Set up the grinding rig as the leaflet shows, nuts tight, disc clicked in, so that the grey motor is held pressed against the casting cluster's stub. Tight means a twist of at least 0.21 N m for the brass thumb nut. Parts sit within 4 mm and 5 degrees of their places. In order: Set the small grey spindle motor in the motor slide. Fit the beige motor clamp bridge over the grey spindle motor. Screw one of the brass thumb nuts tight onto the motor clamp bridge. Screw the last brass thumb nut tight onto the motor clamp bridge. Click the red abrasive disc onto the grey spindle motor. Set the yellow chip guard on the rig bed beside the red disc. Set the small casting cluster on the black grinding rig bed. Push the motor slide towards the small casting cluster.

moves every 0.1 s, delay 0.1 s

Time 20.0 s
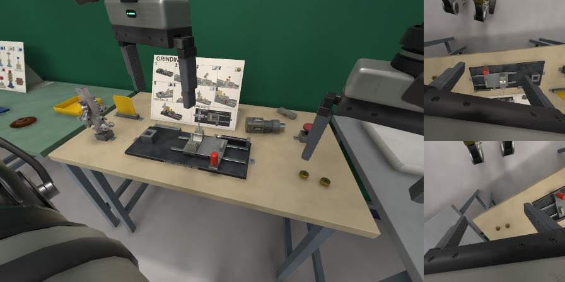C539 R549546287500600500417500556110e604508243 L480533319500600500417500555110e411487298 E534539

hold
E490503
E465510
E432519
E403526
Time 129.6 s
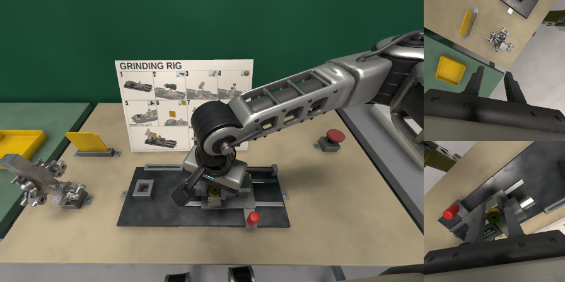C550 R503599292501600500405501530038e571533311 L392539299500600500527500404040e389481227 E495550

R500500500500444500500
R500500500500445500500e499491501
R500500500500445500500
R500500500500444500500
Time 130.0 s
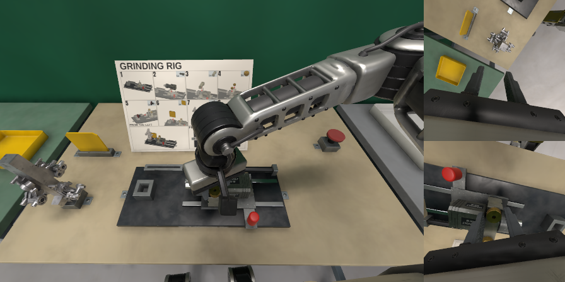C550 R503600292500600500414500449038e571530311 L392539299500600500527500404040e389481227 E495550

R500500500499444500500
R500500500500448500462
R500500500500468500500
R500500500500489500500
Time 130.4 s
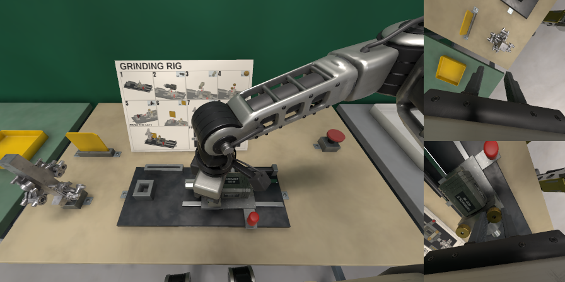C550 R503600291500600500475500403027e570528311 L392539299500600500527500404040e389481227 E495550

hold
R500500500500504500500
R500500500500524500500
R500500500500544500500
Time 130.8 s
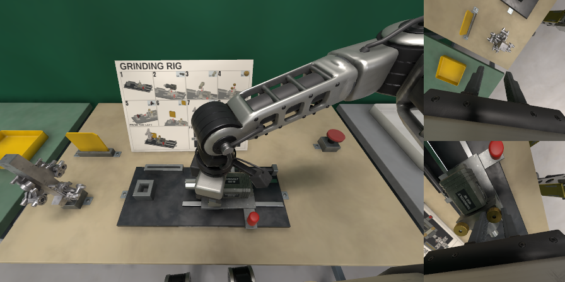C550 R503600291500600500472500404027e570528311 L392539299500600500527500404040e389481227 E495550

R500500500500554500500
R500500500500556500500e500502500
R500500500500555500500
R500500500500555500500
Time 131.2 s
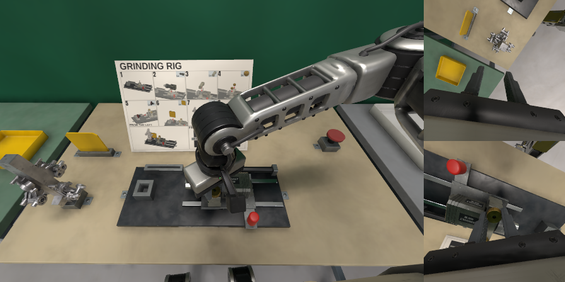C550 R503600292500600500412500453027e571530311 L392539299500600500527500404040e389481227 E495550

R500499500500556500500
R500499499500556500500
R500499499500556500500
R499499499500556500500e499503500
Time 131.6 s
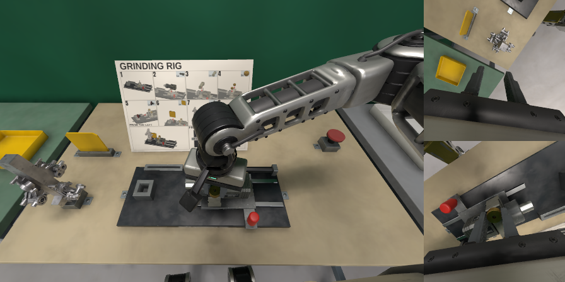C550 R503600292500600500406500535027e571533311 L392539299500600500527500404040e389481227 E495550

R499499500499556500500
R499499500499556500500
R499499500500556500500
R499499500500556500500
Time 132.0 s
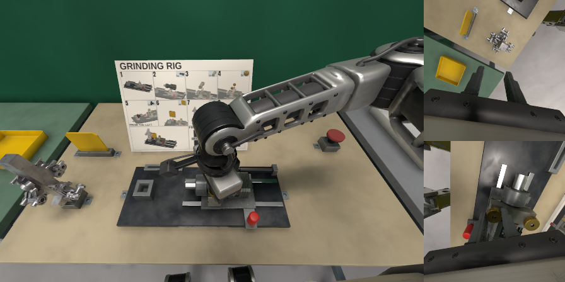C550 R503600291500600500464500593027e572535311 L392539299500600500527500404040e389481227 E495550

R499499500500556500500
R499499500500556500500e501503500
R499499501500557500500
R499499501500557500500
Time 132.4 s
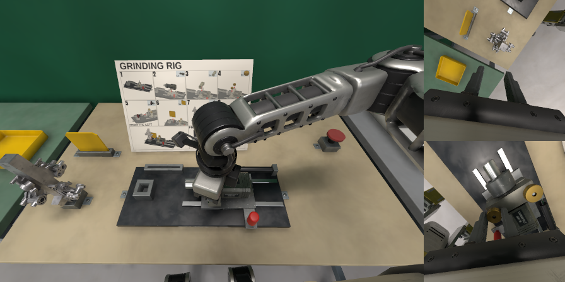C550 R503600291500600500535500594027e572537310 L392539299500600500527500404040e389481227 E495550

R499499501500557500500
R500500500500557500500
R500500500500557500500
R500500499500556500500
